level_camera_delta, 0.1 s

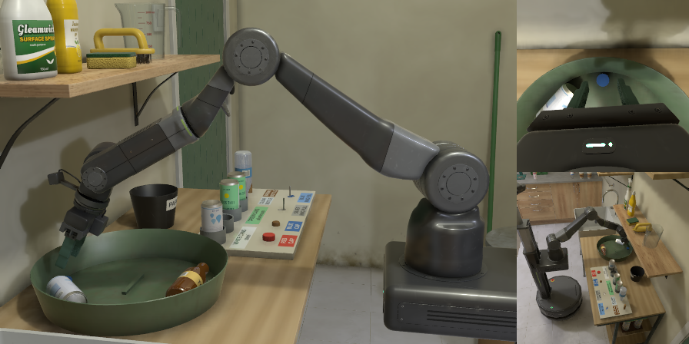R -403 467 1159, -43 90 5, 10 0 99, 53. Base. Camera 538, 0 24 97, 100 1 0

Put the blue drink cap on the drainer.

R495519500499500501500 B500500500
